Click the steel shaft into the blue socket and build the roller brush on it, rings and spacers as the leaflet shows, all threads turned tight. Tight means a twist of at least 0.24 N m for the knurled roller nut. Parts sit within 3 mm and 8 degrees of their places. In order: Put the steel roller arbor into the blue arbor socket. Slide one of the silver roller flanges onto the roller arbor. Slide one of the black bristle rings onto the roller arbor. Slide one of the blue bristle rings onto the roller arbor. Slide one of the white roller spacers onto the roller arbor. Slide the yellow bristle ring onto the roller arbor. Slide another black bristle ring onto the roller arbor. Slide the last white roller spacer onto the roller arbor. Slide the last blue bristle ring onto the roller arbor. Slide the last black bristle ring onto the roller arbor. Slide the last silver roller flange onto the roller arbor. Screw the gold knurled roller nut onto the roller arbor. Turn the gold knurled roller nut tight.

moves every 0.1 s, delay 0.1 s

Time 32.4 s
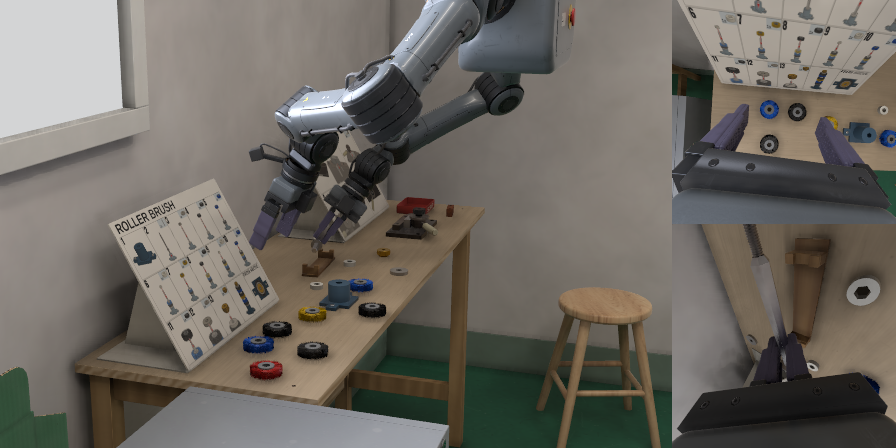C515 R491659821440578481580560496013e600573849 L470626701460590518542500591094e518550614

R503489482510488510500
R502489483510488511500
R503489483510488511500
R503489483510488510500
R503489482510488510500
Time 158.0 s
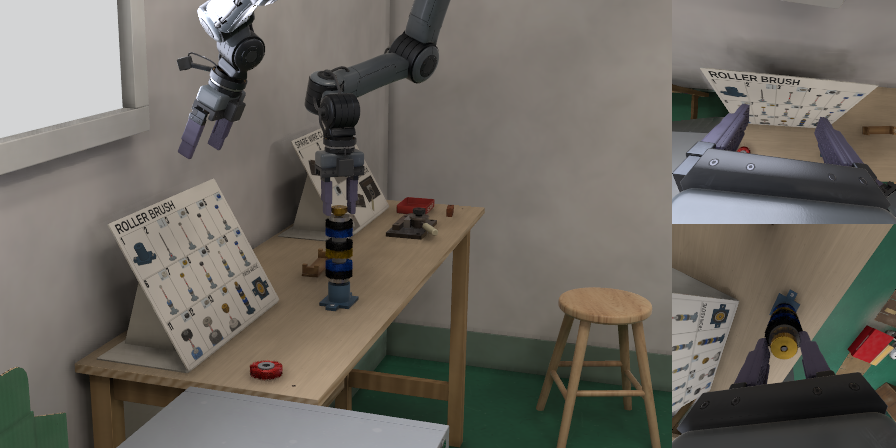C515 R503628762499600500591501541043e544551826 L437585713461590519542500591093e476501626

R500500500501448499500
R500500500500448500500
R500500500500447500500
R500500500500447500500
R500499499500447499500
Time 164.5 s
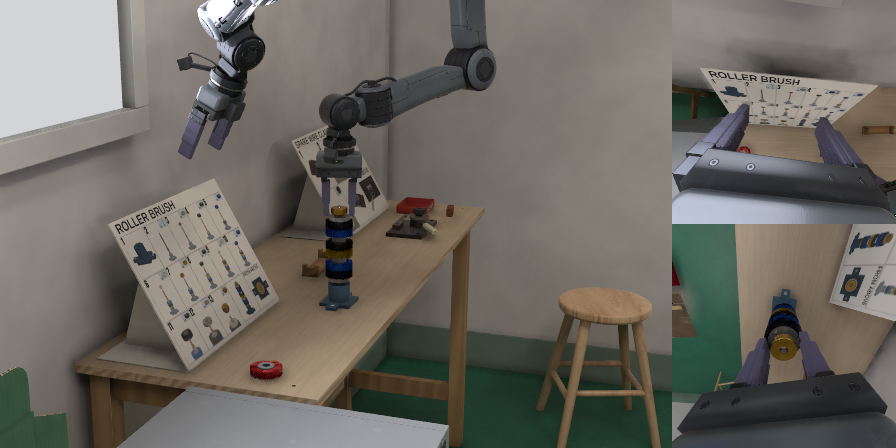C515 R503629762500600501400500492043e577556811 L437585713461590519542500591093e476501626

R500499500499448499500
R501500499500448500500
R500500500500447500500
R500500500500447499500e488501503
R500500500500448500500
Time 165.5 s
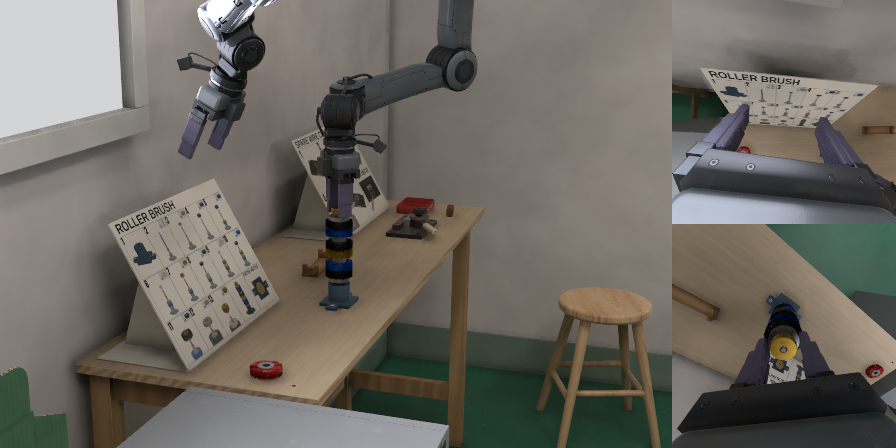C515 R503629762500600500553501415043e566556817 L437585713461590519542500591093e476501626

R500500500500448500500e471496510
R500500501500448499500
R499500500500448499500
R500501499500447500500
R500501500500447500500
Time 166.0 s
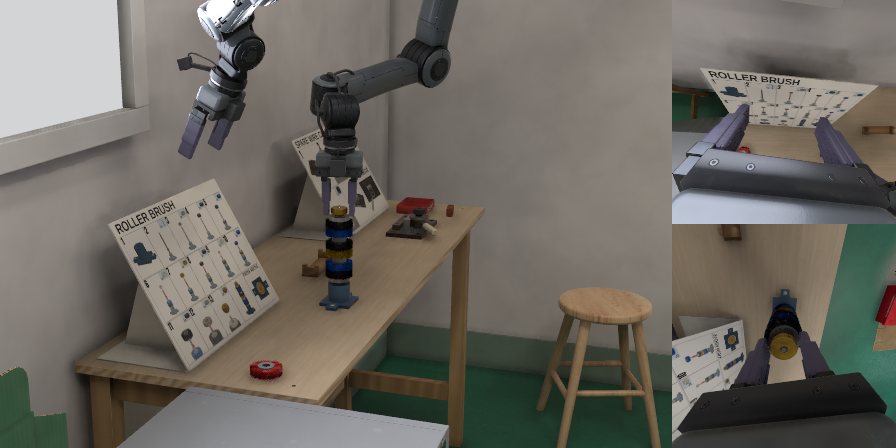C515 R503629762499600500599501511043e547552825 L437585713461590519542500591093e476501626

R500500501500448499500
R500500500500448499500
R500500500500447500500
R500500500500447500500
R500499500500448500500
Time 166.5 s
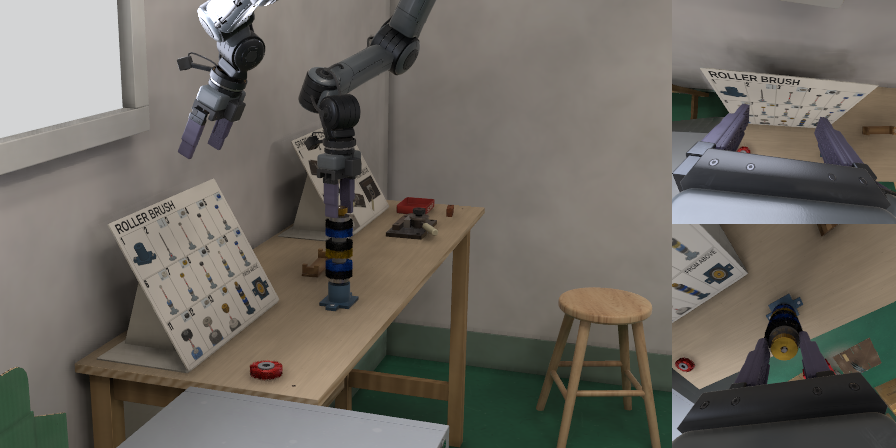C515 R503629762500600500551500586043e534546830 L437585713461590519542500591093e476501626

R500499499500448500500
R500500500500447499500
R500500500500447499500
R500500500500447500460
R500500500500447500460
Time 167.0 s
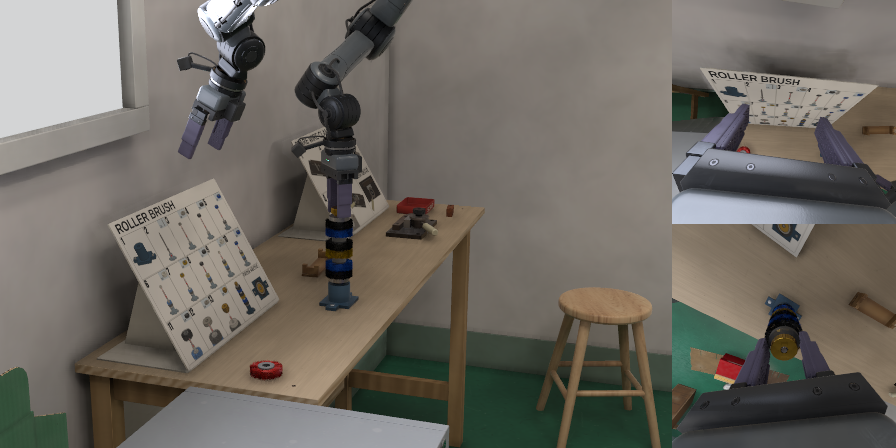C515 R503629762500600501445499584043e517536832 L437585713461590519542500591093e476501626

R500499499500451500460
R500499499500470500500
R500500500500490499467
hold
hold
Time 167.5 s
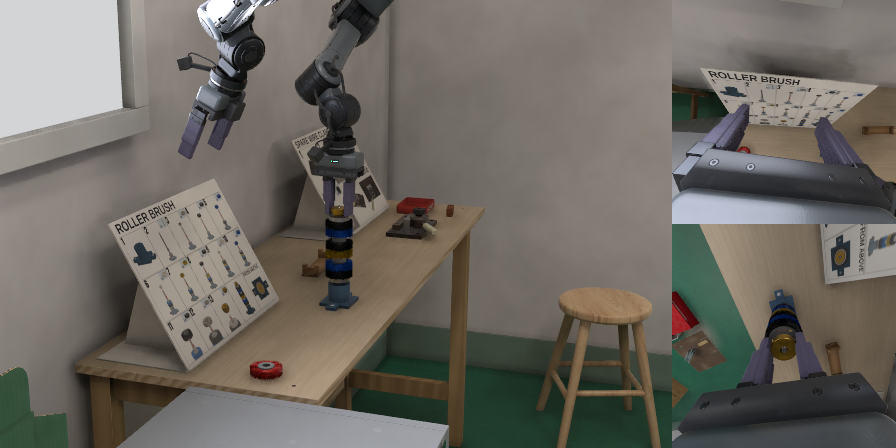C515 R503629762500600501408500540032e512531831 L437585713461590519542500591093e476501626

hold
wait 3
R500500500499523500500
R500500500499545500500
R500500500500552500500
R500500500500553500500e525518501
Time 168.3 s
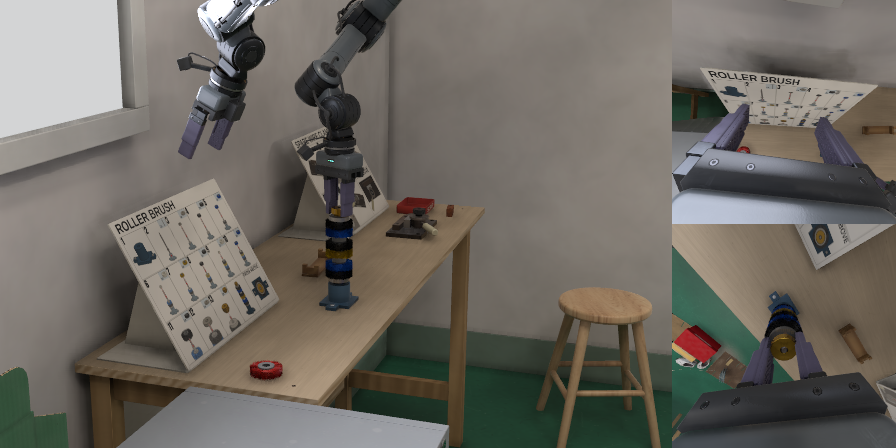C515 R503629762500600500434500575032e516535832 L437586713461590519542500591093e476501626

R500500500500553500500
R500500499500552500500
R500500499500552500500
R500500499500553500500
R500500499500553501500
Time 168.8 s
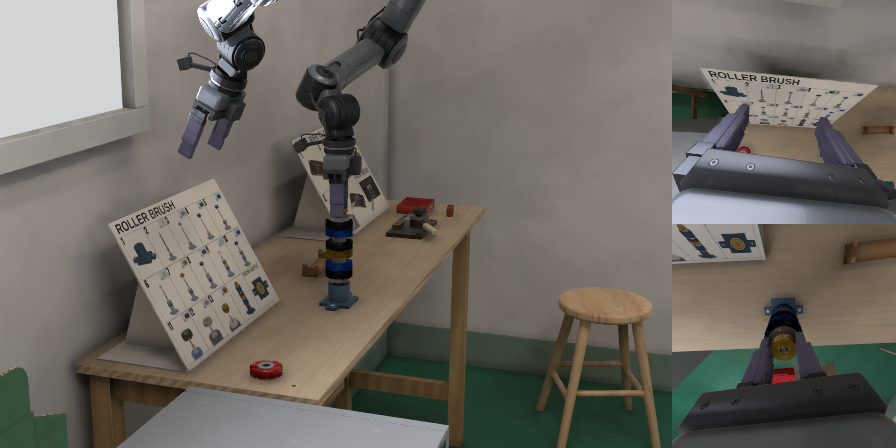C515 R503629762500600501529499596032e529543831 L437585713461590519542500591093e476501626

R500500499500553501500
R500500499499553500500e530514491
R500500499499552500500
R500500499500552501500
R500500499500553501500
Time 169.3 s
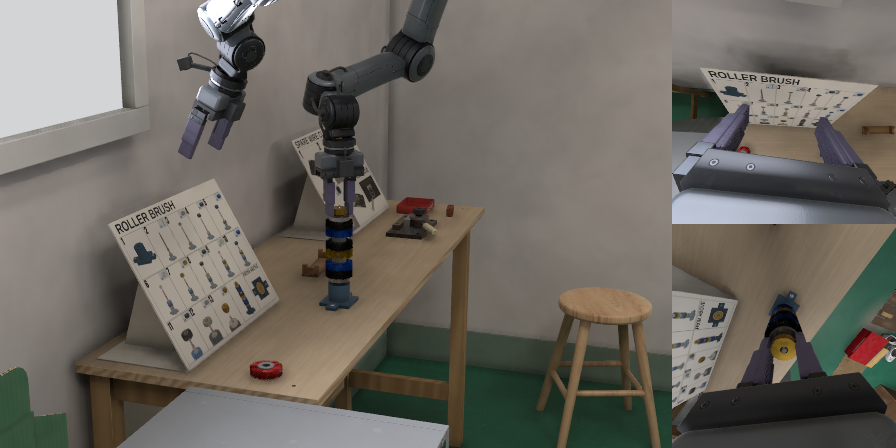C515 R503629762500600500597500525032e544551826 L437585713461590519542500591093e476501626

R500500499500553500500
R500500499499552500500
R500500499499552501500
R500500499500553500500
R500500499500553500500
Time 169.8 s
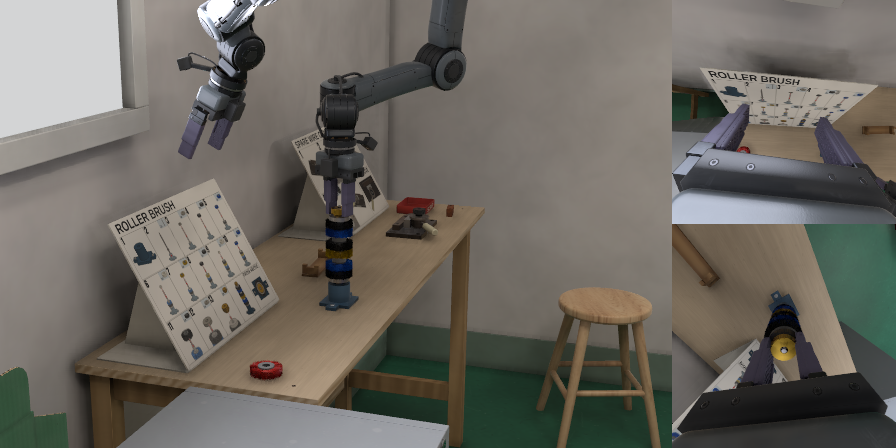C515 R503629762500600500572500431032e561556818 L437586713461590519542500591093e476501626

R500500499500552500500
R499500499500552501500
R499500499500553501500
R499500499500553500500
R499500500500552500500
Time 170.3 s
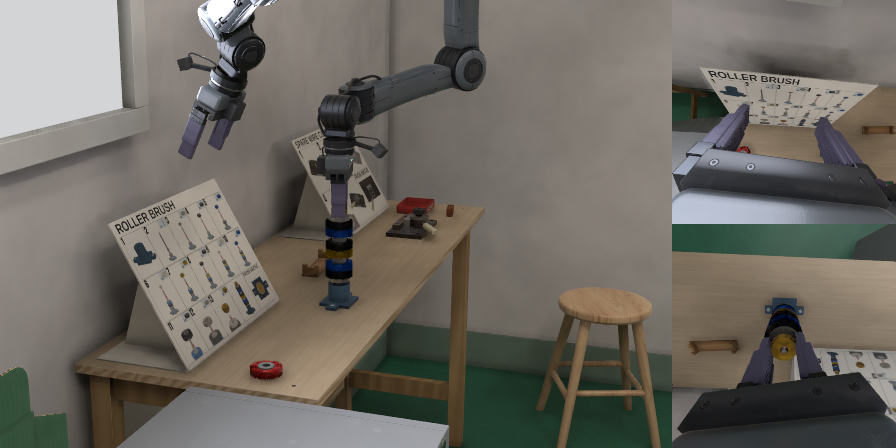C515 R503629762500600500469501405032e573556814 L437586713461590519542500591093e476501626

R500500500500552501500
R499500500500552501511
R499500500500552500500
R500500500500549500500
R500500500500530501500
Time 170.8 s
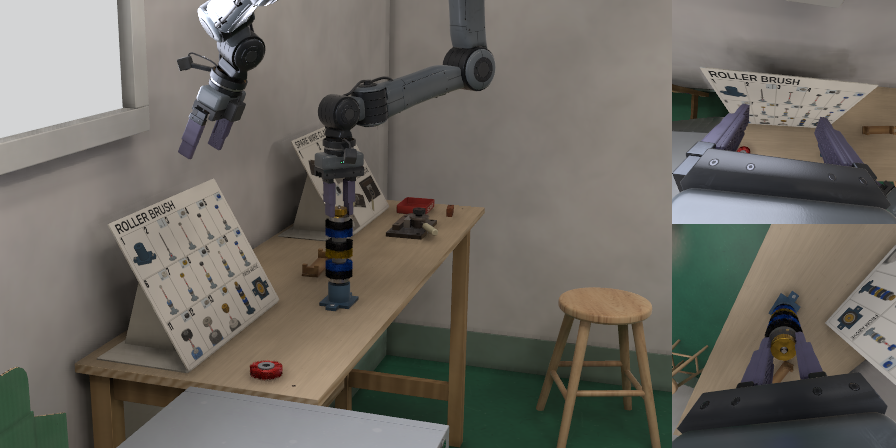C515 R503629762500600500406501466032e576556812 L437586713461590519542500591093e476501626

hold
R500500500500501500500
hold
hold
hold
R500500500500477500500
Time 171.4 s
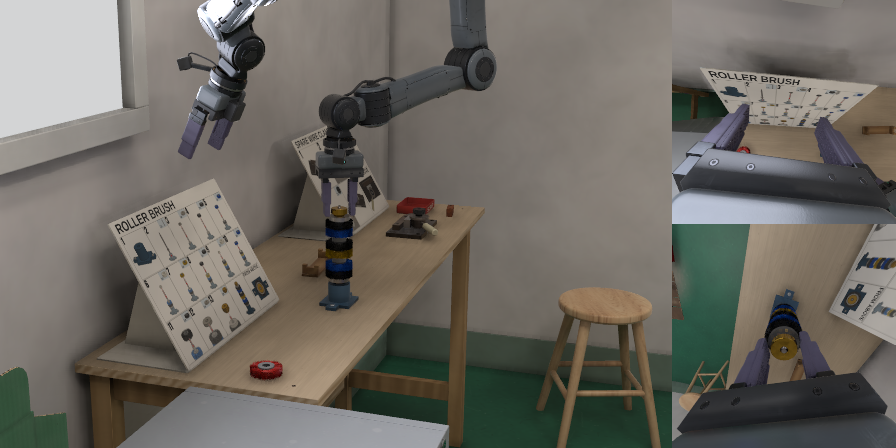C515 R503629762500600500401500483043e577556811 L437585713461590519542500591093e476501626

R500500500500455500500
R499500500500449500500
R500500500500448500500
R500500500500448499500e490500505
R500500501500449499500
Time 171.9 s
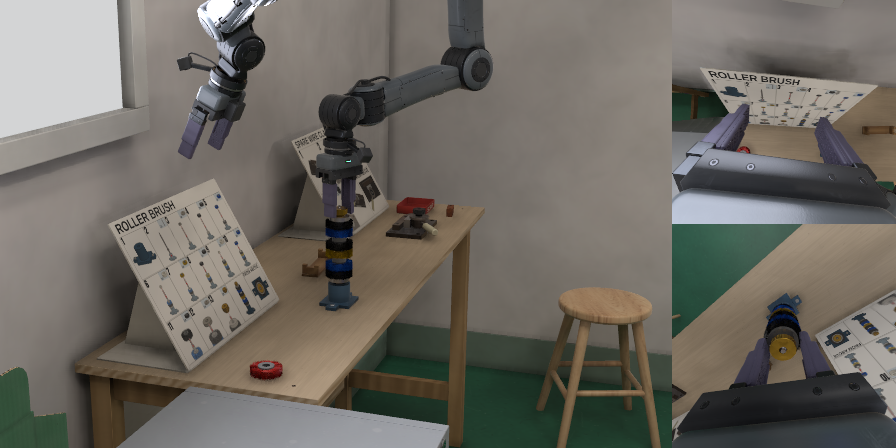C515 R503629762499600500439500421043e575556814 L437585713461590519542500591093e476501626

R499500500500449500500
R501500500500449500500
R500500500500449499500
R499500500500448499500
R499500499500448499500
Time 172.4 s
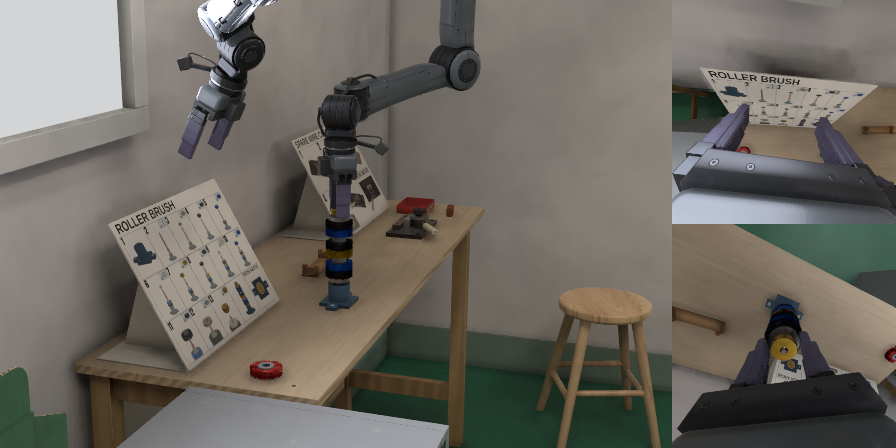C515 R503629762499600501534501406043e568556817 L437586713461590519542500591093e476501626

R500500500500449499460e474498507
R500500500500449500460
R500500501500453500460
R501501501500471499500
R500500499500490499460
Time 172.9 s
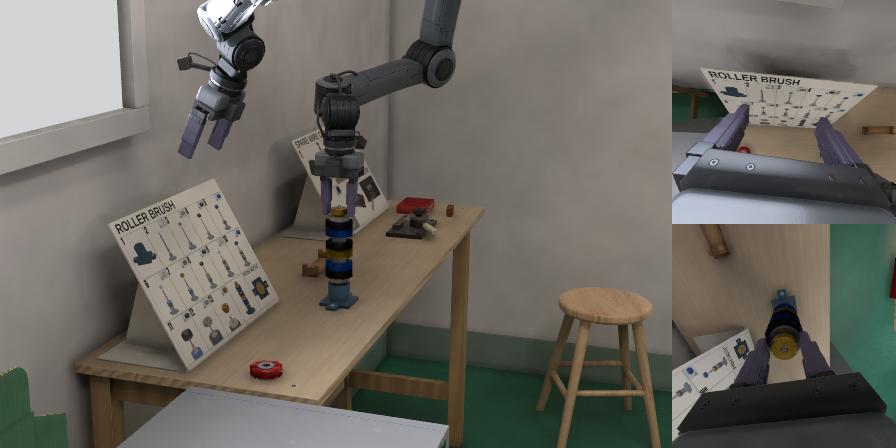C515 R503629762499600500597501475040e554554822 L437585713461590519542500591093e476501626

R500500499
hold
hold
hold
R500500499500510500500
R500500499500518500500
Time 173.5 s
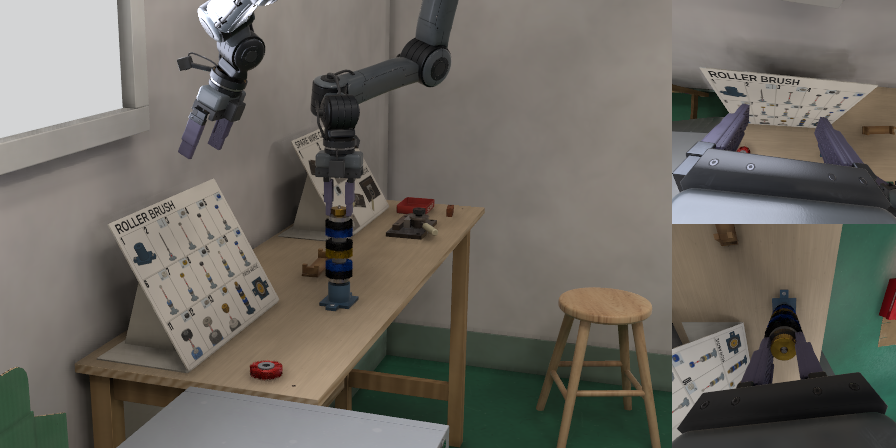C515 R503629762500600500598500482032e552554822 L437585713461590519542500591093e476501626

R500500499500521500500
R500500499500521500500
R500500499500521500500
R500500499500521500500
R500500499500521500500
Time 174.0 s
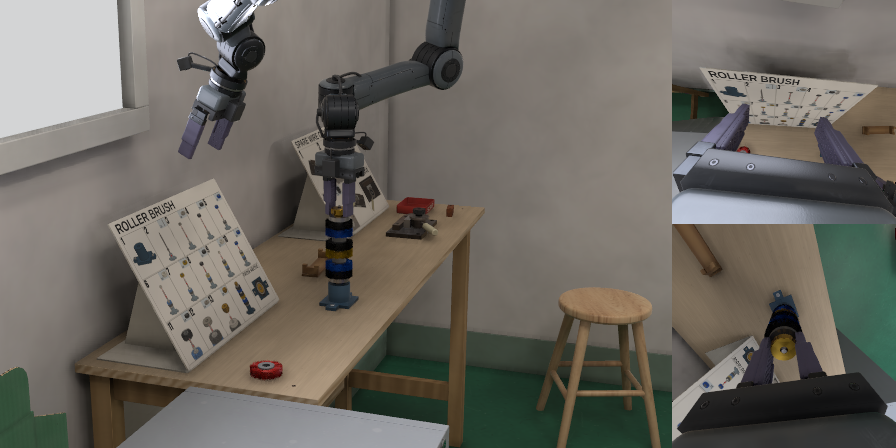C515 R503629762500600501584501445032e559555819 L437586713461590519542500591093e476501626

R500500499500521500500
R500500499499521500500
R500500499499521500500
R500500499500521500500
R500500499500521500500
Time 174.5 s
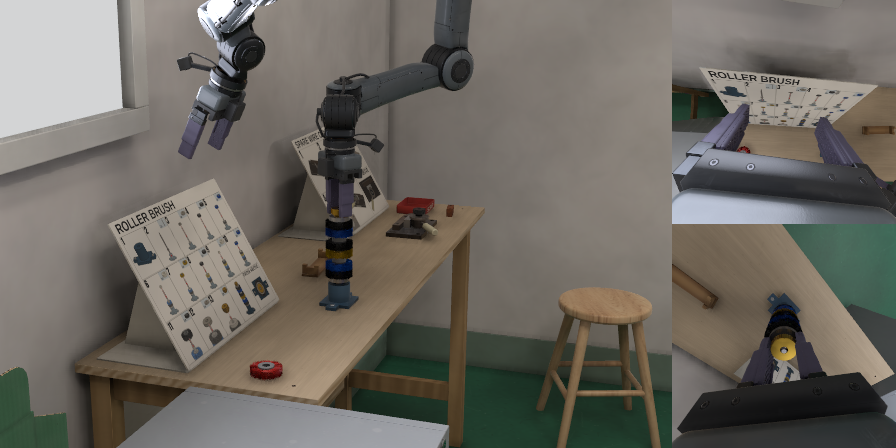C515 R503629762500600500556500417032e565556817 L437586713461590519542500591093e476501626

R500500499500521500500
R500500499499521500500
R500500499499521500500
R500500499500521500500
R500500499500521500500
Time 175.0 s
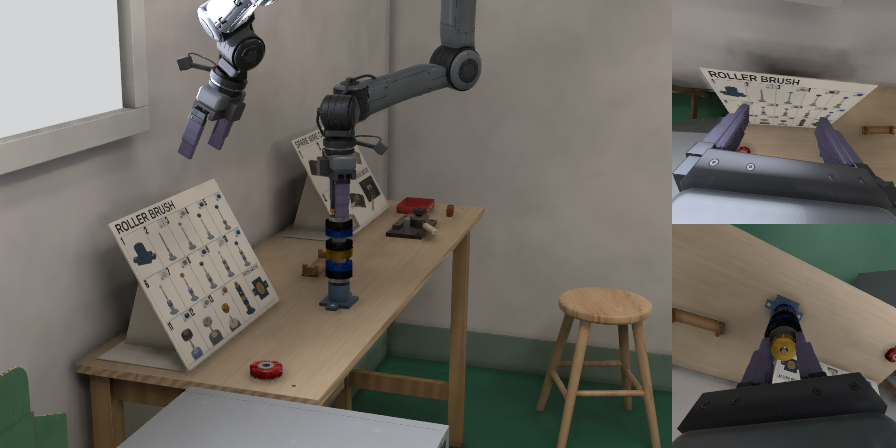C515 R503629762500600500520500402032e569556816 L437586713461590519542500591093e476501626

R500500500500522500500
R500500500500522500500
R500500500500521501500
R500500499500516501500
R500500500500511500500
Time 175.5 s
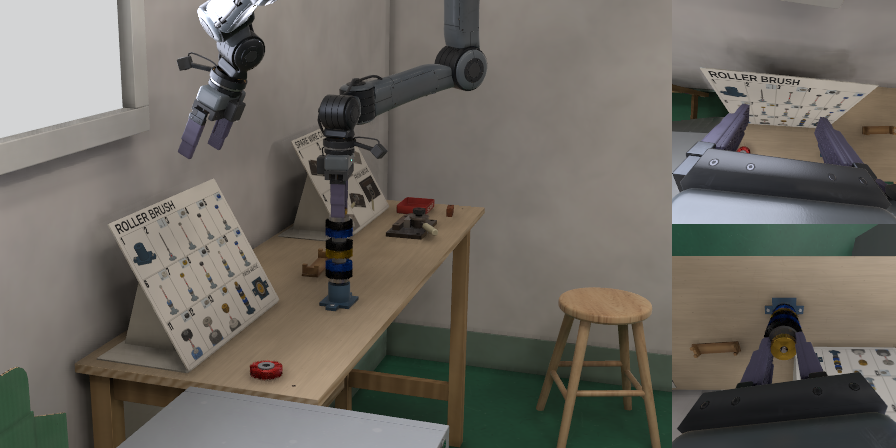C515 R503629762500600501482500402033e572556815 L437585713461590519542500591093e476501626

R500500500500508500500
R500500500500508500500
R500500500500508500500
R500500499500509500500
R500500500500512500500
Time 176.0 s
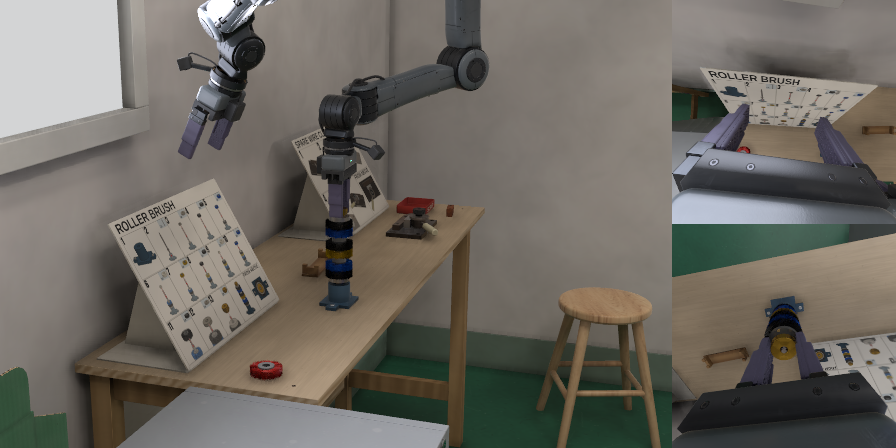C515 R503629762500600501468501405034e573556814 L437585713461590519542500591093e476501626

R500500500500515500500
R500500500500510500500
hold
hold
R500500500500508500500
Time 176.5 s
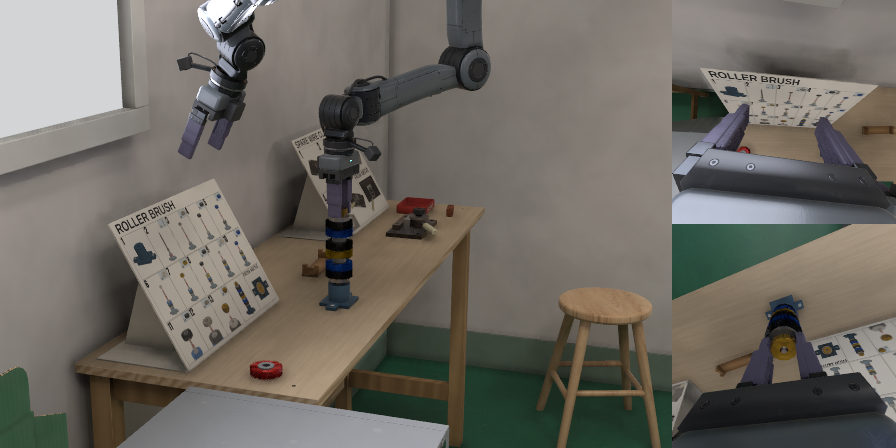C515 R503629762500600500454500411033e574556814 L437585713461590519542500591093e476501626

R500500500500515500500
R500500500500517500500
R500500500500516501500
R500500500500511501500
hold
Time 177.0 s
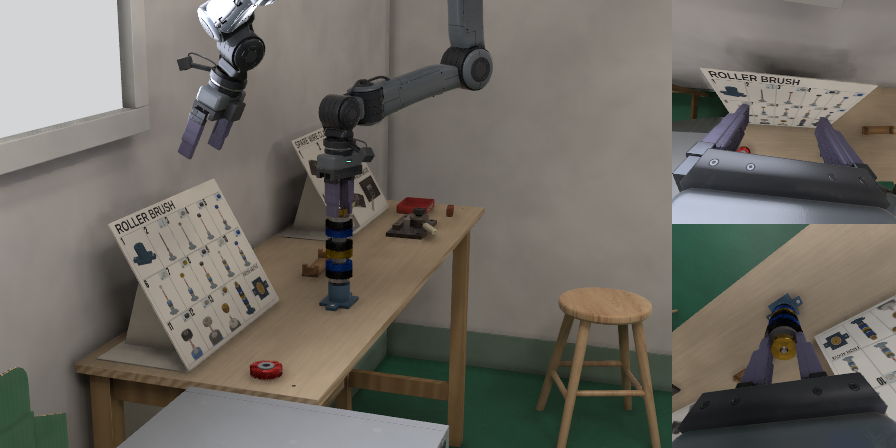C515 R503629762500600500434500425033e575556814 L437585713461590519542500591093e476501626

hold
R500500500500503500500
R500500500500505500500
R500500500500506500500
R500500500500505500500
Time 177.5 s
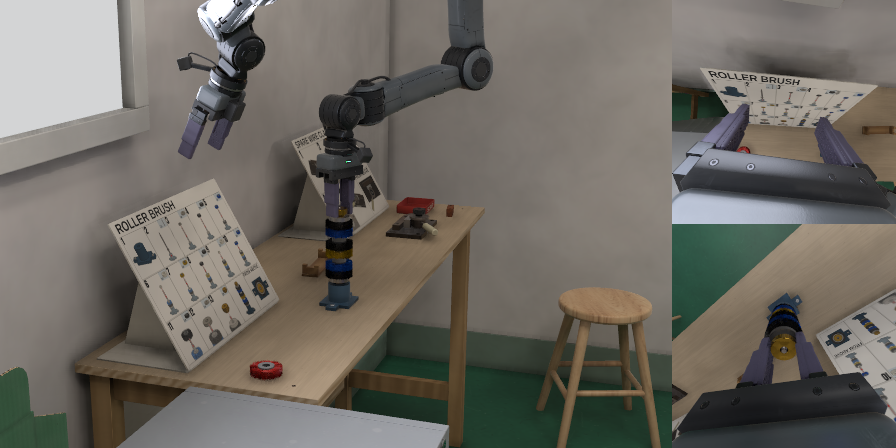C515 R503629762500600500430500429033e575556814 L437585713461590519542500591093e476501626

R500500500500503500500
hold
hold
R500500500500503500500
R500500500500505500500
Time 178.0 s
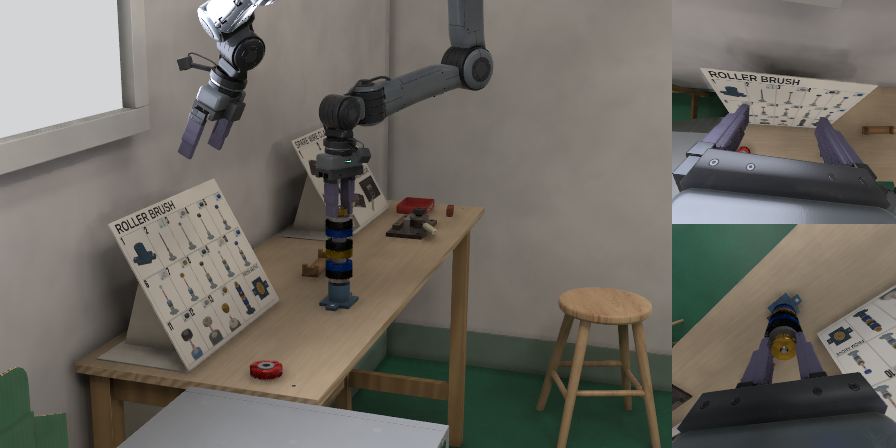C515 R503629762500600500428500431033e575556813 L437585713461590519542500591093e476501626

R500500500500505500500
R500500500500504500500
R500500500500503500500
hold
hold
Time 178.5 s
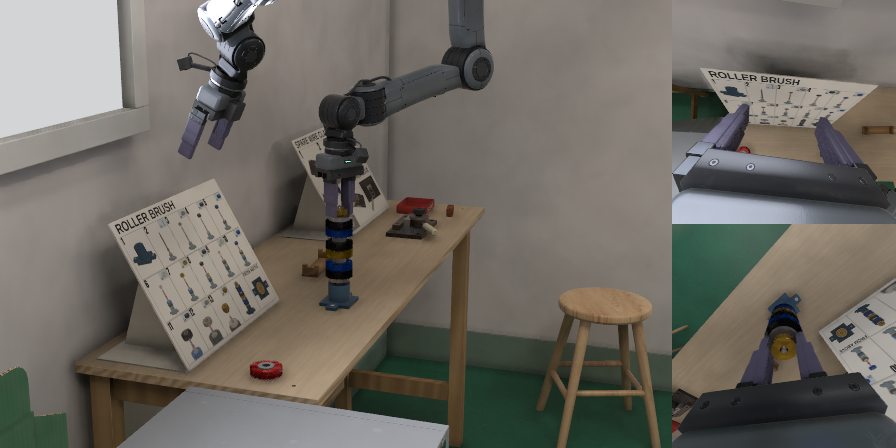C515 R503629762500600500424500435033e576556813 L437585713461590519542500591093e476501626

R500500500500501500529
hold
hold
hold
hold
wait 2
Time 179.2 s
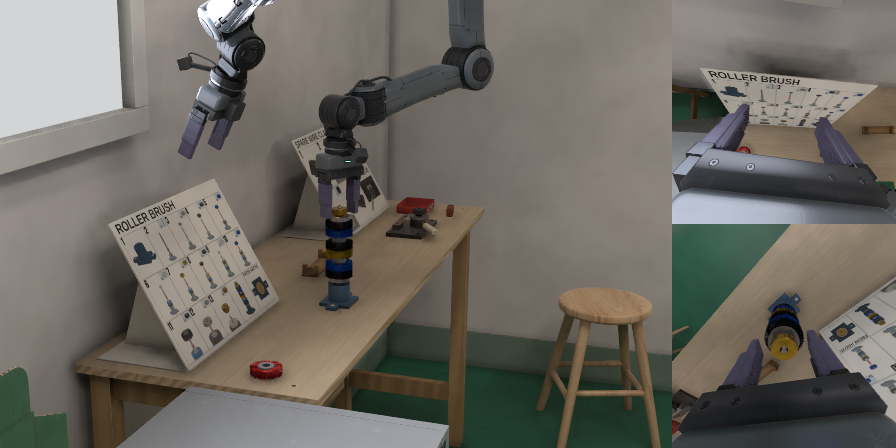C515 R503629762500600500423500436062e576556813 L437585713461590519542500591093e476501626

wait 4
R500498500
R500488500
R502477501
R510467507
R519463514
R528468520e533493510
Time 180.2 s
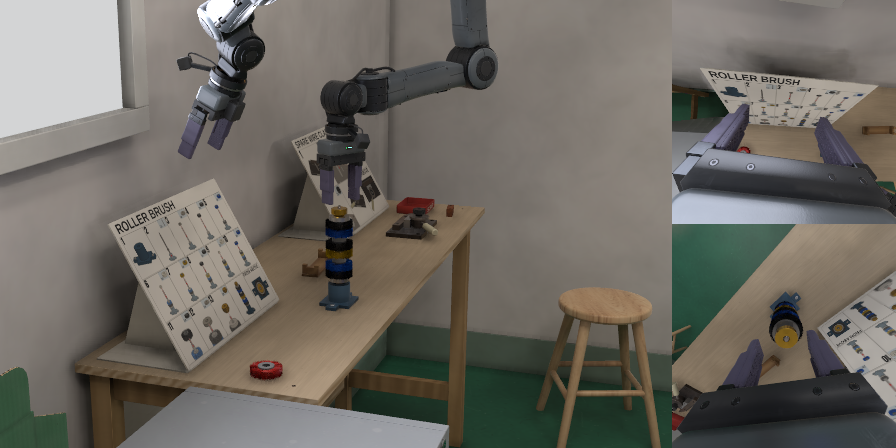C515 R505619763499600500423500436062e579555814 L436585713461590519542500591093e476501626

R532476522e537490513
R527484519e529489514
R518489513e519491510
R509494507e510495505
Re503499501
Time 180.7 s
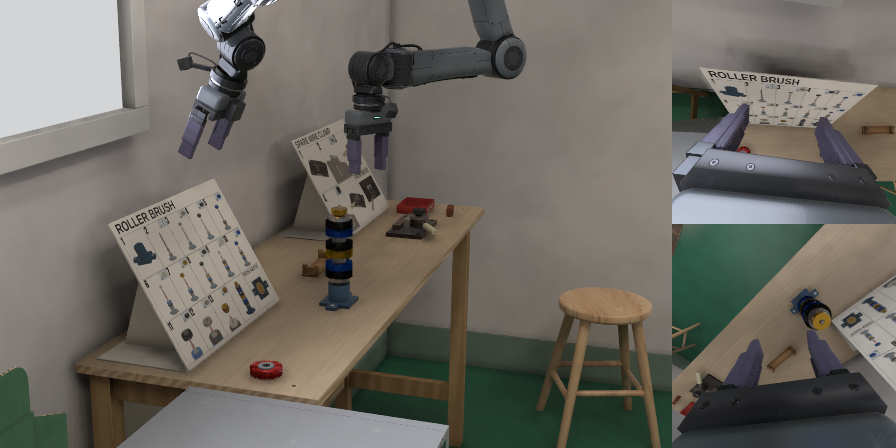C515 R519606773499600500423500436062e596550821 L437585713461590519542500591093e476501626

hold
hold
hold
hold
hold
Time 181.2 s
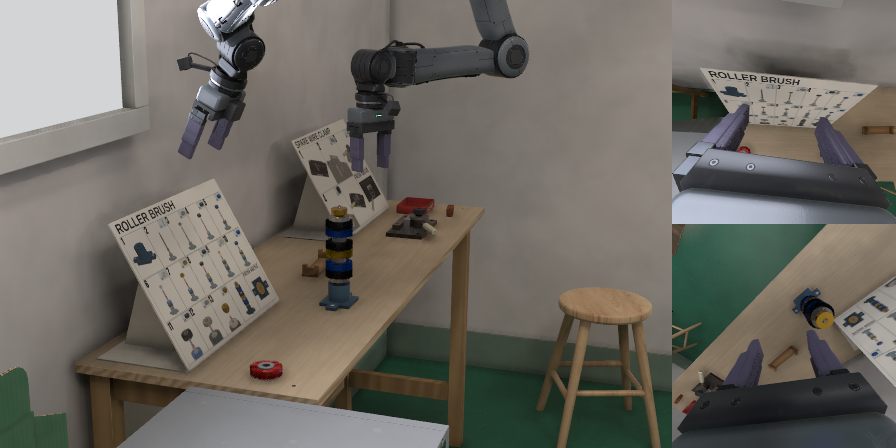C515 R520606773500600500423500436062e596550821 L437585713461590519542500591093e476501626

hold
hold
hold
hold
hold
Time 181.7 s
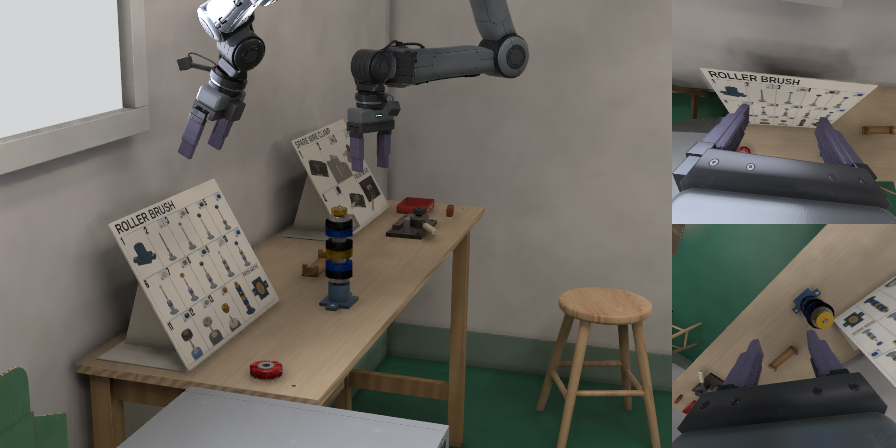C515 R520606773500600500423500436062e596550821 L437585713461590519542500591093e476501626

done
